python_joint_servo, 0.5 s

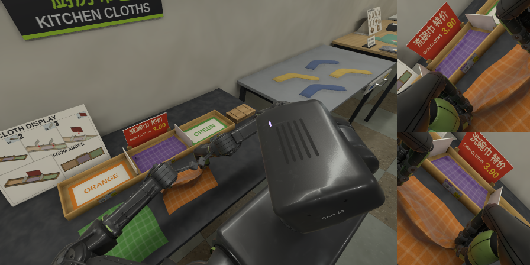R joints 84 40 -91 128 -133 84 -95, 424 -85 83, -1 1 -100, 99 12 -1, 0, tips 15 34 123, 21 44 123, 5 45 124, -12 47 121, -28 49 110. L joints 68 39 -73 125 44 -85 64, 439 79 82, 0 0 -100, -96 27 0, 0, tips 14 -33 122, 21 -45 124, 4 -44 123, -13 -47 122, -28 -49 109. Torso joints 357. Base. Camera -4 252 764, 59 -45 -66, -62 -79 -2
right.servo_j([1.470, 0.691, -1.597, 2.238, -2.322, 1.462, -1.665])
right.gripper.move(0.000)
right.move_thumb(0.015, 0.034, 0.123)
right.move_index(0.021, 0.044, 0.123)
right.move_middle(0.005, 0.045, 0.124)
right.move_ring(-0.012, 0.047, 0.121)
right.move_little(-0.028, 0.049, 0.110)
left.servo_j([1.192, 0.685, -1.281, 2.181, 0.767, -1.489, 1.122])
left.gripper.move(0.000)
left.move_thumb(0.014, -0.033, 0.122)
left.move_index(0.021, -0.045, 0.124)
left.move_middle(0.004, -0.044, 0.123)
left.move_ring(-0.013, -0.047, 0.122)
left.move_little(-0.028, -0.049, 0.109)
torso.move(0.357)
base.move(0.000, 0.000, 0.000)

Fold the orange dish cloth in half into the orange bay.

right.servo_j([1.625, 0.686, -1.469, 2.112, -2.073, 1.469, -1.857])
right.move_thumb(0.016, 0.038, 0.122)
right.move_index(0.020, 0.040, 0.122)
right.move_middle(0.005, 0.044, 0.124)
right.move_ring(-0.012, 0.048, 0.121)
right.move_little(-0.027, 0.049, 0.110)
left.servo_j([1.378, 0.621, -1.191, 2.065, 0.971, -1.592, 1.069])
left.move_thumb(0.016, -0.038, 0.122)
left.move_index(0.020, -0.040, 0.121)
